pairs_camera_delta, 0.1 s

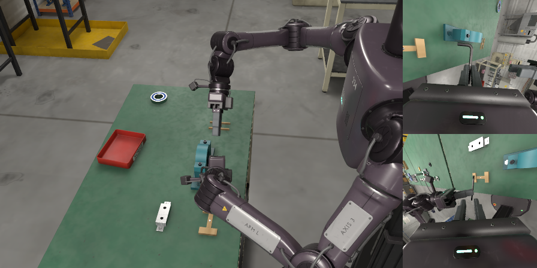R 48 -6 1218, -7 100 2, 22 -1 97, 18. L 51 112 1219, 7 -9 99, 2 -100 -9, 6. Base. Camera 1076, -4 -75 -66

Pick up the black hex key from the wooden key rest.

R: position x=-23 y=+25 z=+11 rotation rx=+2.3 ry=+4.6 rz=-1.2 | L: position x=+0 y=+0 z=+0 grip=-6 | base forward=+0 left=+0 turn_left=+0.0
